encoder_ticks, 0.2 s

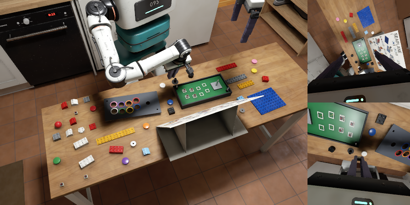R joints 72 18 -80 104 -90 97 95, 326 -18 110, -26 3 -96, -17 -98 1, 13. L joints 141 27 -124 77 -47 96 -82, 480 199 413, 0 0 -100, 87 -50 0, 128. Torso joints 389. Base. Camera 928 -543 1046, -46 31 -83, 57 82 -1
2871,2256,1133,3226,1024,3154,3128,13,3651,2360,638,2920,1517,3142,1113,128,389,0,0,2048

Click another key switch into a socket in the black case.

2891,2164,1134,3070,1012,3147,3087,0,3651,2360,638,2920,1517,3142,1111,128,389,0,0,2048
